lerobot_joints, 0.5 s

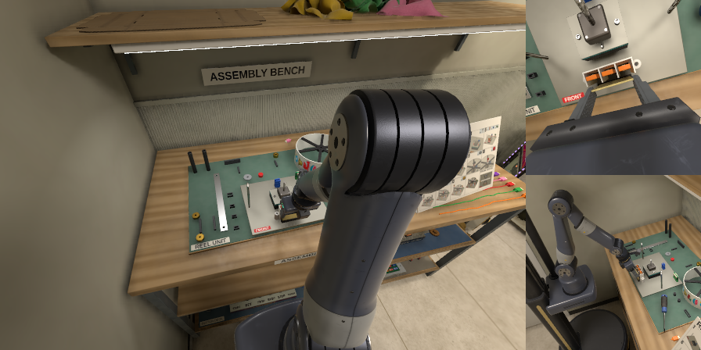R joints 15 21 119 12 23 -25, 420 -78 80, 33 0 -94, -1 -100 0, 69. Torso joints 519. Base. Camera 20 133 688, 70 -18 -70, -25 -97 0
{"j1.pos": 15.1, "j2.pos": 20.6, "j3.pos": 118.7, "j4.pos": 12.5, "j5.pos": 22.5, "j6.pos": -25.0, "grip.pos": 62, "t1.pos": 519.0, "forward.pos": 0.0, "left.pos": 0.0, "turn_left.pos": 0.0}

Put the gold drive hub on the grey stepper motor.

{"j1.pos": 15.0, "j2.pos": 20.5, "j3.pos": 118.9, "j4.pos": 12.3, "j5.pos": 22.4, "j6.pos": -24.8, "grip.pos": 76, "t1.pos": 518.9, "forward.pos": 0.0, "left.pos": -0.1, "turn_left.pos": 0.0}
